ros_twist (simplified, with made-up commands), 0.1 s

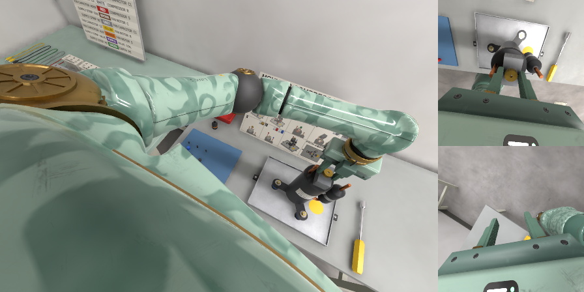R 327 -515 320, -19 -31 -93, -87 50 1, 55. L 437 -49 274, 1 0 -100, 18 -98 0, 32. Base. Head 44 59. Camera 75 47 748, 37 36 -86, 69 -72 0

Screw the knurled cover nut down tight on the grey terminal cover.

right_twist: {linear: {x: 0.000, y: 0.000, z: 0.000}, angular: {x: 0.00, y: 0.00, z: 0.00}}
right_gripper: {position: 0.055}
left_twist: {linear: {x: -0.002, y: 0.001, z: -0.009}, angular: {x: -0.02, y: -0.02, z: 1.98}}
left_gripper: {position: 0.032}
cmd_vel: {linear: {x: 0.000, y: 0.000}, angular: {z: 0.00}}
head: {pan: 0.00, tilt: 0.00}
